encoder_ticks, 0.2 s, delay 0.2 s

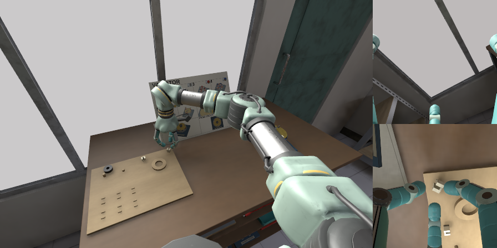R joints 86 33 -87 73 -129 109 48, 598 -238 57, 0 0 -100, -73 69 0, 29, tips 0 -22 147, 19 11 146, -19 11 146. L joints 16 62 48 143 -132 93 -94, 398 392 412, 98 -20 -7, -21 -98 -5, 142, tips 0 82 147, 71 -41 147, -71 -41 147. Torso joints 356. Base. Head -30 36. Camera 101 -42 546, 70 -40 -59, -50 -87 0
3025,2427,1058,2878,583,3289,2593,29,0,-22,147,19,11,146,-19,11,146,2234,2758,2596,3669,546,3106,984,142,0,82,147,71,-41,147,-71,-41,147,356,0,0,2048,1709,2456

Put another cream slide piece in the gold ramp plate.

2993,2424,1063,2866,580,3254,2595,28,0,-22,147,20,11,146,-20,11,146,2234,2758,2597,3669,547,3106,983,142,0,82,147,71,-41,147,-71,-41,147,356,0,0,2048,1711,2457
